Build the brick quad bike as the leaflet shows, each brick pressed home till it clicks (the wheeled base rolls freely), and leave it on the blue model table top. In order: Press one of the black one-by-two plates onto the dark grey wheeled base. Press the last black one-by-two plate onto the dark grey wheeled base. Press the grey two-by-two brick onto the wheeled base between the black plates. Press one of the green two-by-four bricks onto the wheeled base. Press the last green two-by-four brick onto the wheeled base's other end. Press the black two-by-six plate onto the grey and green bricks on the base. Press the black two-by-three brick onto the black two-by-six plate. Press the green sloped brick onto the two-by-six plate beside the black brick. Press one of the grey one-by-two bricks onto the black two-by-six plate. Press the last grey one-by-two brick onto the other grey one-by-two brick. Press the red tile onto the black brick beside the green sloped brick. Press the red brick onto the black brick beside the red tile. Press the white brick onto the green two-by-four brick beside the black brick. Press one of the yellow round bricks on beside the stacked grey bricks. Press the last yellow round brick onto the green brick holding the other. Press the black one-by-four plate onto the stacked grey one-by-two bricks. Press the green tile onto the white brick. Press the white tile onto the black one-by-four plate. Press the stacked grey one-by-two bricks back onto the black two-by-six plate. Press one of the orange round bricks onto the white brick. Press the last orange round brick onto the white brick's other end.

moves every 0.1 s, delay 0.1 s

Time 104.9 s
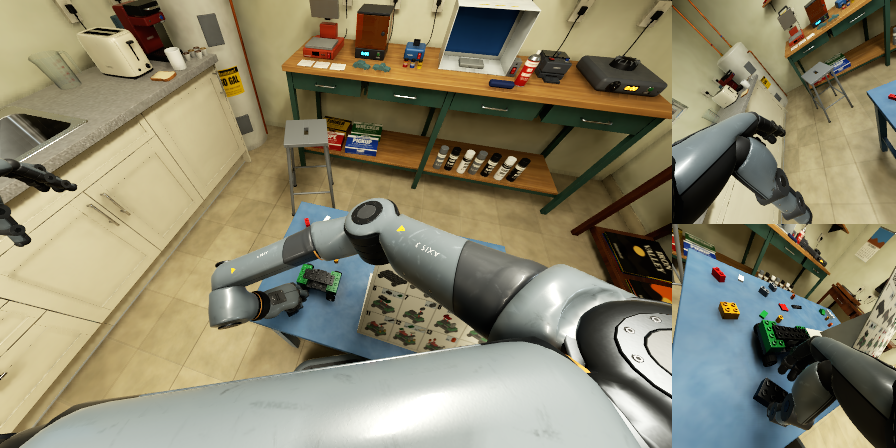C554 R463665297500600500587500549044t517516623i526576625m506577624r487540567e515576303 L369573312500600500513500401096t517513622i529394623m506393625r482393621e380585223 E493555

hold
R501507500e502507497
R501513499501499500500e503514493
R500513499e503514492
R500510499e502511494
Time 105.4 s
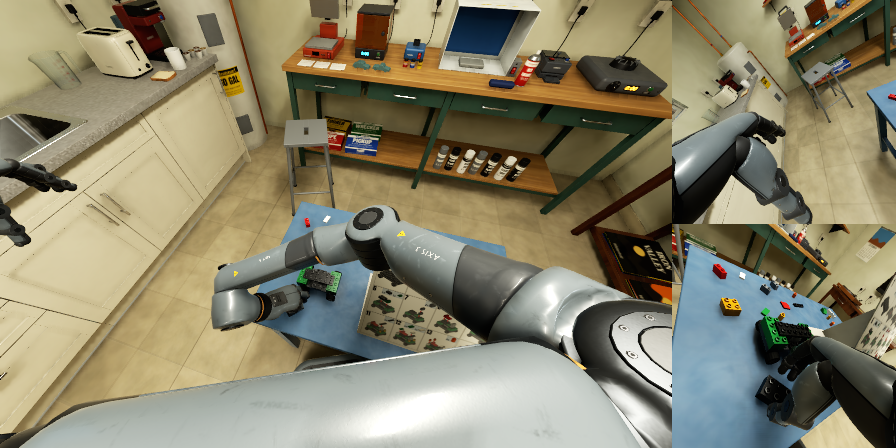C554 R463668297500600500587500550044t517516623i526576625m506577624r487540567e515578301 L369573312500600500513500401096t517513622i529394623m506393625r482393621e380585223 E493555

R500507500e502508496
R500505500e503507497
hold
hold
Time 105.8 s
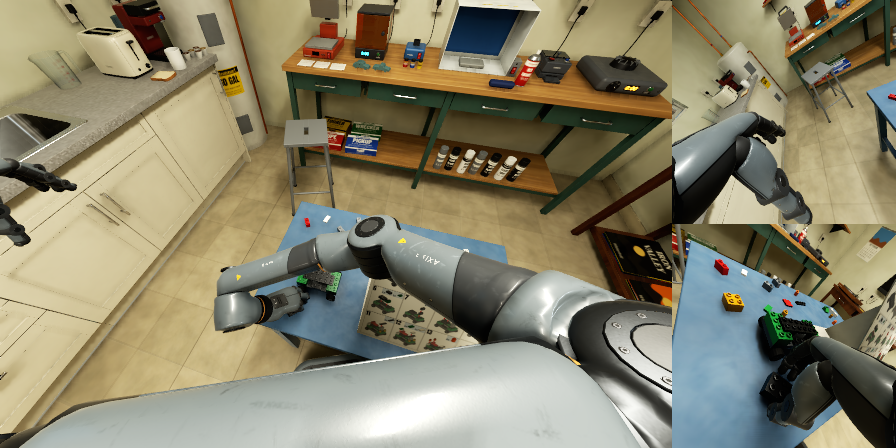C554 R463670297500600501587500550044t517516623i526576625m506577624r487540567e516582299 L369573312500600500513500401096t517513622i529394623m506393625r482393621e380584223 E493555

hold
Rt500505500i500495500m500495500
hold
Rt500505500i500495500m500495500
Rt500504500i500495500m500495500
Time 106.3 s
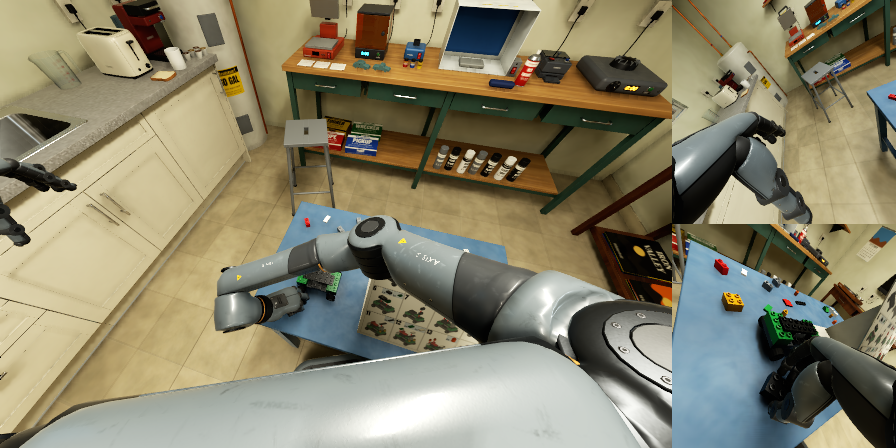C554 R463670297500600501587500550036t517520623i526572625m506573624r487540567e516582299 L369573312500600500513500401096t517513622i529394623m506393625r482393621e380585223 E493555

Rt500504500i500495500m500495500
Ri500495500m500495500
Rt500499500i500499500m500498500
Rt501511498i500495499m500496499r500500499
Rt502523494i499490497m500491496r500500497
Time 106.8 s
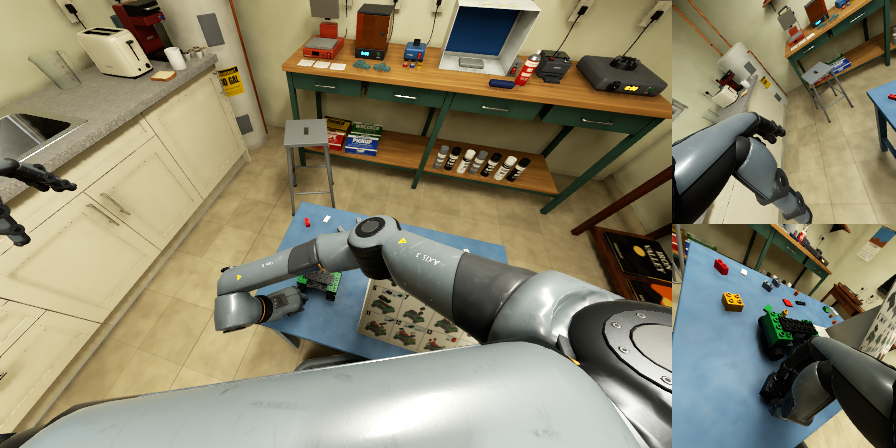C554 R463670297500600501587500550030t517522624i525568625m506568625r487540567e516582299 L369573312500600500513500401096t517513622i529394623m506393625r482393621e380584223 E493555

Rt503532489i499486495m500487494
R501496500t503529490i499485495r500500497
R501489499t504530489i499484495m500485494r500500497e507502502
R504481502499498500500t504529490r500500497e514503506
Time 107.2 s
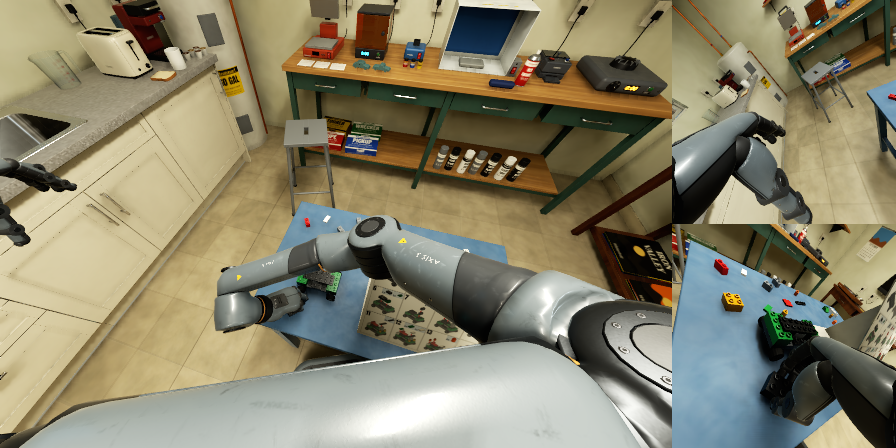C554 R463670297500600501587500550026t516525623i525567624m506567624r487540564e516582299 L369573312500600500513500401096t517513622i529394623m506393625r482393621e380585223 E493555

R510474506499494500500r500500497e519494515
R517472512500486500500e520477526
R523477517501478500500r500500497e524467530
R528482519500474499500
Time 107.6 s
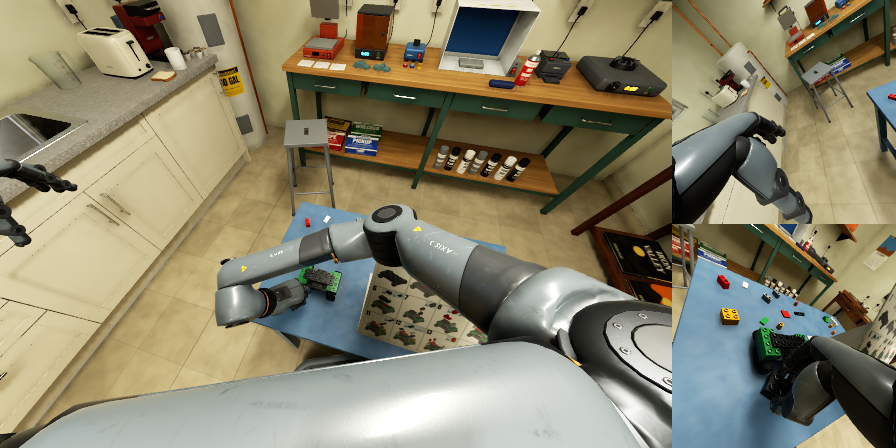C554 R467660300499600500581500559026t516525623i525567624m506567624r487540560e524579306 L369573312500600500513500401096t517513622i529394623m506393625r482393621e380585223 E493555

R531484520500473499500
R532486520500472499500r500501498
R531488520500473499500
R528491518500477499500
